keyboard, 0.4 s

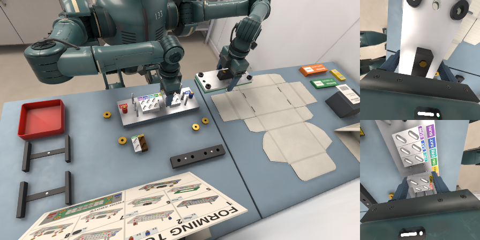R 27 525 448, 1 100 2, -37 -1 93, 58. L 257 482 531, 1 100 0, 39 0 -92, 88. Base. Camera 1440, 13 83 54, 99 -16 0

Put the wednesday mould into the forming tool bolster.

R> d2 f3 s2 i2 l4 x15 L> x14
